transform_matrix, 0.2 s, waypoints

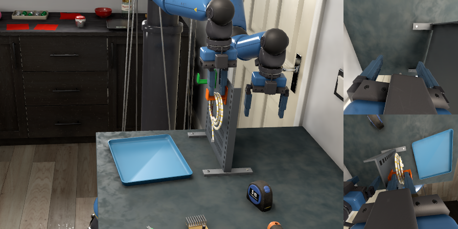R 637 175 246, 5 4 -100, 17 -99 -4, 21. L 578 332 157, 0 0 -100, 0 -100 0, 94. Camera 1851 34 749, -90 1 -43, -1 100 5
right matrix: 0.985 0.168 0.046 0.637 0.166 -0.985 0.043 0.175 0.053 -0.035 -0.998 0.246; gripper: 0.021
left matrix: 1.000 0.000 0.000 0.578 0.000 -1.000 0.000 0.332 0.000 0.000 -1.000 0.157; gripper: 0.094

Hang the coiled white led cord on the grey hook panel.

right matrix: 0.985 0.166 0.046 0.636 0.164 -0.986 0.043 0.174 0.053 -0.035 -0.998 0.252
